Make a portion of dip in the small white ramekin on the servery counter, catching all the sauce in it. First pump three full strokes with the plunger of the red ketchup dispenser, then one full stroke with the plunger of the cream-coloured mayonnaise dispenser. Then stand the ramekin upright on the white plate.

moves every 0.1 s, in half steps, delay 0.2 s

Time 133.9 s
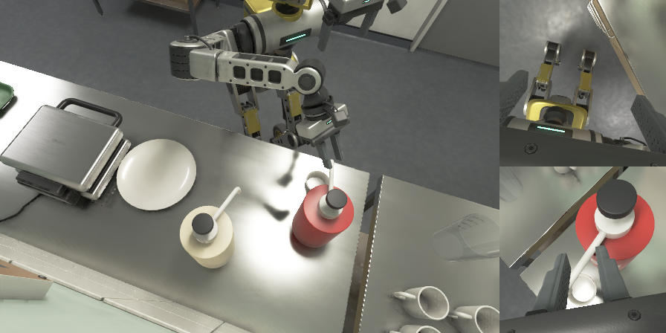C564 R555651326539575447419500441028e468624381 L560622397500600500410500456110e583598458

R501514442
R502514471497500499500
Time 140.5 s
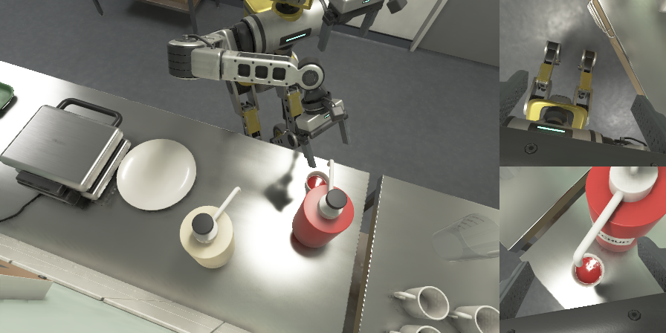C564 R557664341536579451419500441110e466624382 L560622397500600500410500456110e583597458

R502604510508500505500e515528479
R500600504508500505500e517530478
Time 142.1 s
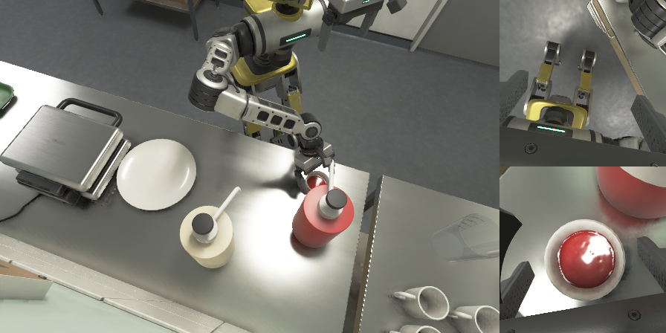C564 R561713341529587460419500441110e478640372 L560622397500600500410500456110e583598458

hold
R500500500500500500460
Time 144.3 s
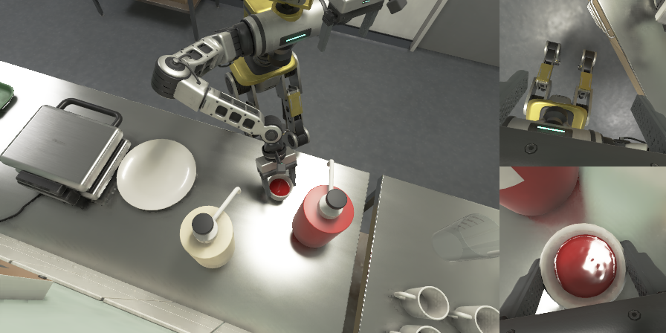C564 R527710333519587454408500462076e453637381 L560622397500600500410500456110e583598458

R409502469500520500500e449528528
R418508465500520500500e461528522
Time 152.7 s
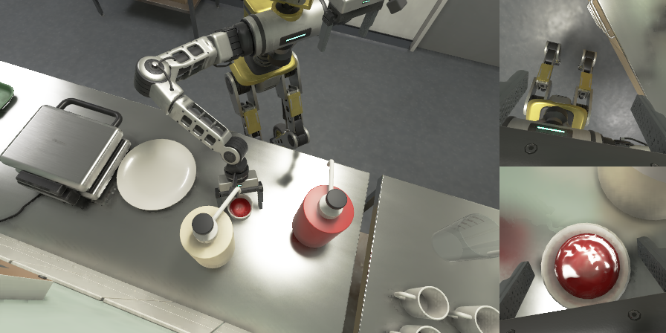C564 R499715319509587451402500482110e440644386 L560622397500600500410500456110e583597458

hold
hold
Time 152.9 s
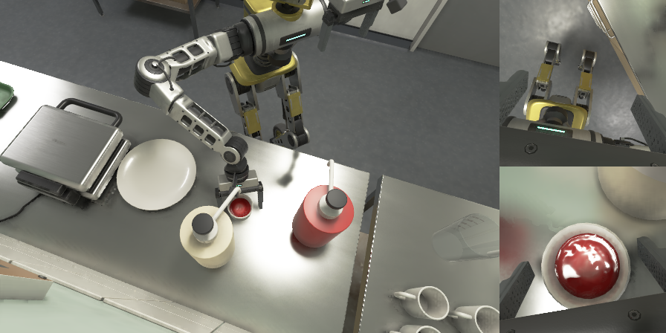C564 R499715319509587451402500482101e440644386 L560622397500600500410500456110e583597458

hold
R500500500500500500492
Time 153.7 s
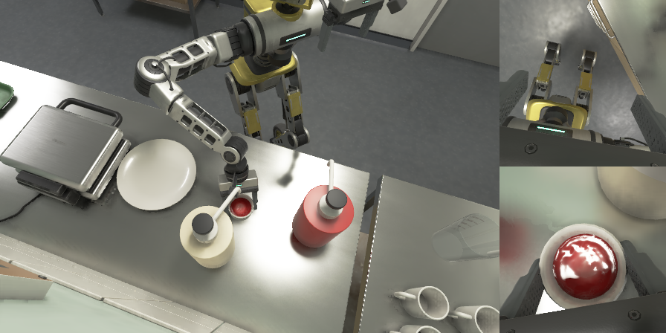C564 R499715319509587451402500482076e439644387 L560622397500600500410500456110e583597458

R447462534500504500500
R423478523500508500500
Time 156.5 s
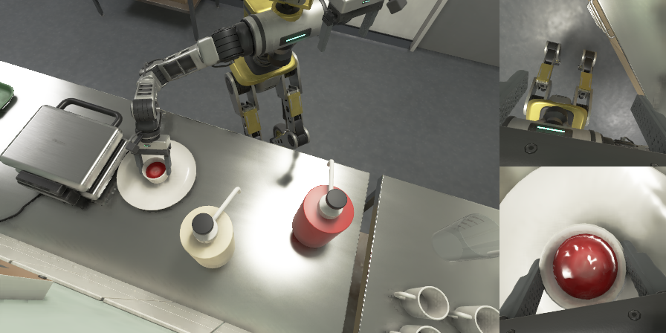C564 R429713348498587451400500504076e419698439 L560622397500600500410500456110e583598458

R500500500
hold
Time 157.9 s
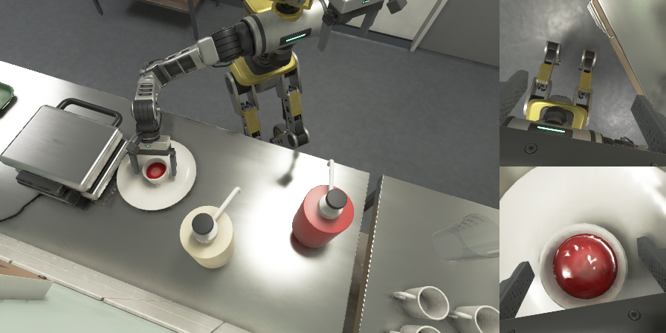C564 R429713348498587450400500504110e419698439 L560622397500600500410500456110e583598458

R502420532e489476494
R502412533e484464491
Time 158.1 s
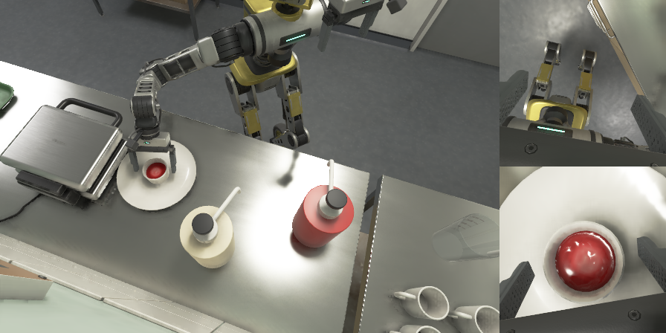C564 R429709350498587450400500504110e419698439 L560622397500600500410500456110e583598458

R502408533e485464482
R502408533e486460480
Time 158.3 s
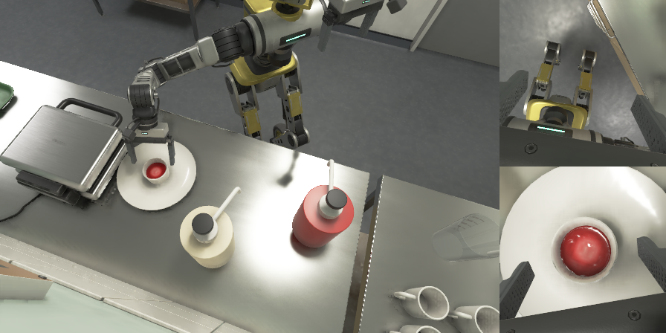C564 R429700354498587450400500504110e418695438 L560622397500600500410500456110e583597458

R502410532e487456477
R501424525e491462476
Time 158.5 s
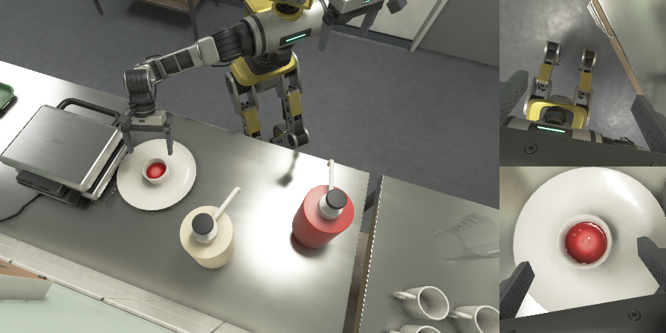C564 R429691358498587450400500504110e416691437 L560622397500600500410500456110e583598458

R501442519e493470481
R500468511
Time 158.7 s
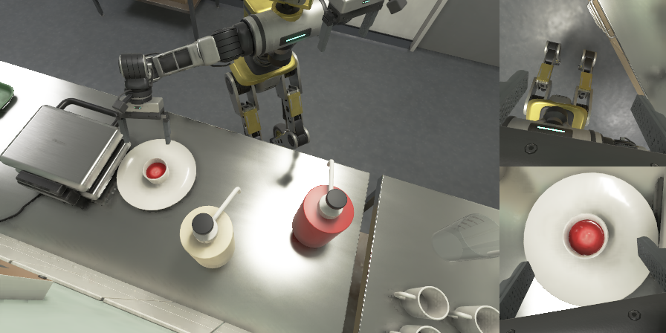C564 R429681361498587450400500504110e415687434 L560622397500600500410500456110e583598458

hold
hold
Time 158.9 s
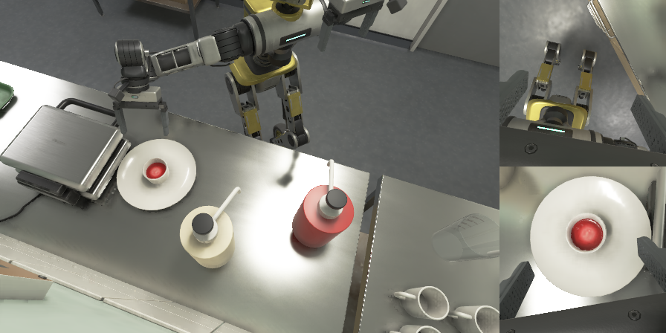C564 R429674363498587450400500504110e414683432 L560622397500600500410500456110e583597458

hold
hold
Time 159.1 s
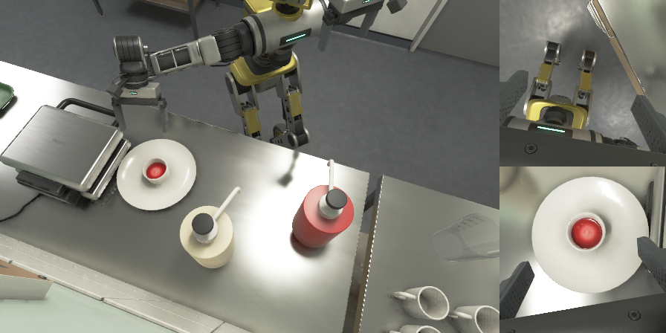C564 R429673364498587450400500504110e414683432 L560622397500600500410500456110e583598458

hold
hold
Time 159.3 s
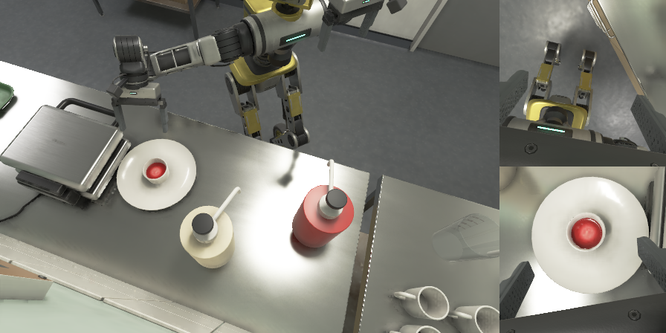C564 R429673364498587450400500504110e414683431 L560622397500600500410500456110e583598458

hold
hold
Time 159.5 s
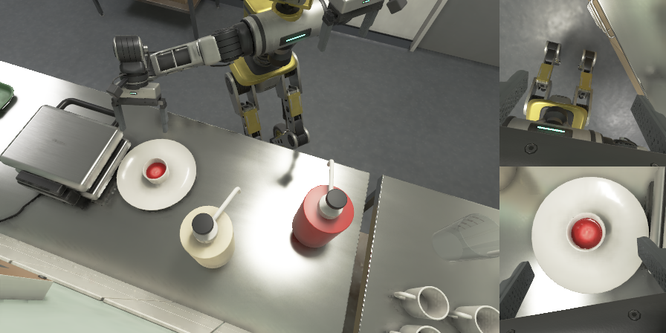C564 R429673364498587450400500504110e414683431 L560622397500600500410500456110e583598458

hold
hold
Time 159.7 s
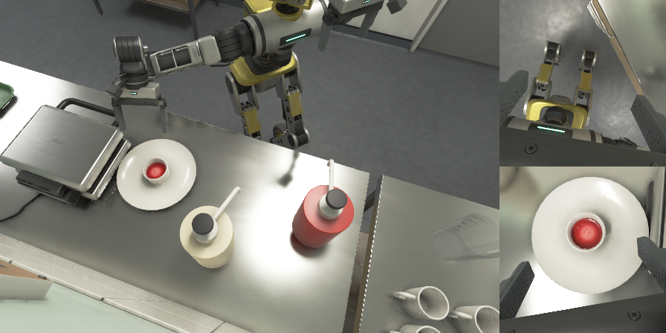C564 R429673364498587450400500504110e414683431 L560622397500600500410500456110e583598458

hold
hold
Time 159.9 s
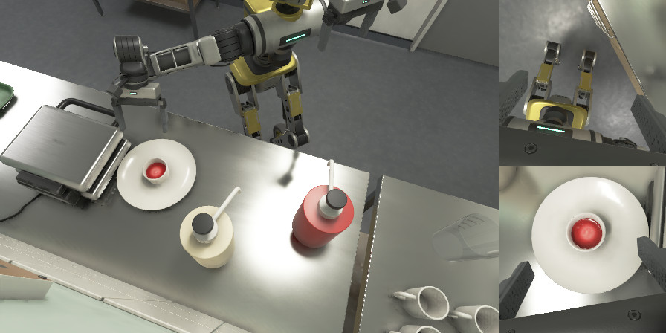C564 R429673364498587450400500504110e414683432 L560622397500600500410500456110e583598458

hold
hold
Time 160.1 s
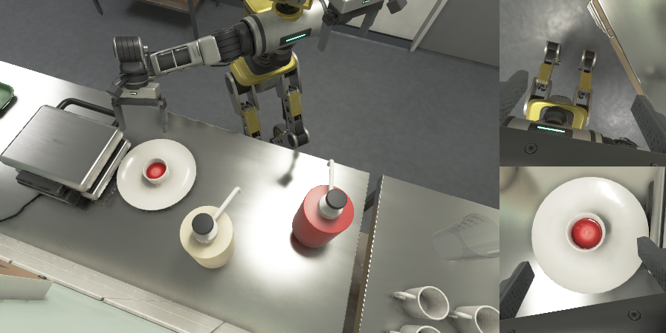C564 R429673364498587450400500504110e414683432 L560622397500600500410500456110e583598458

hold
hold
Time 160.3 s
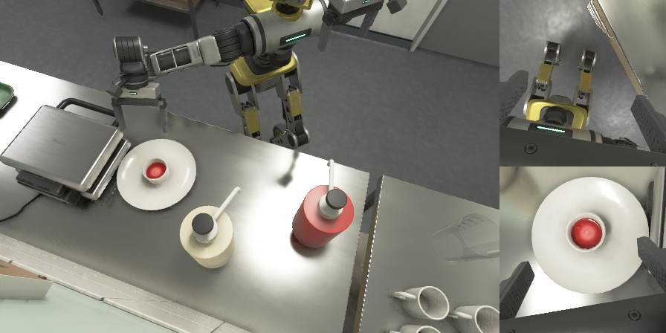C564 R429673364498587450400500504110e414683432 L560622397500600500410500456110e583598458

done
